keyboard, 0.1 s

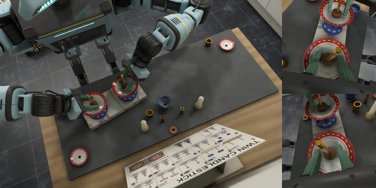R -261 798 354, 54 77 34, 53 0 -85, 38. L -132 798 433, -54 77 -34, -53 0 85, 38. Base. Camera 916, -7 90 44, 100 8 0

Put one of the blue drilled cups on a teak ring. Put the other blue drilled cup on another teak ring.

R> a4 r3 s2 z7 L> d4 r3 w2 z8
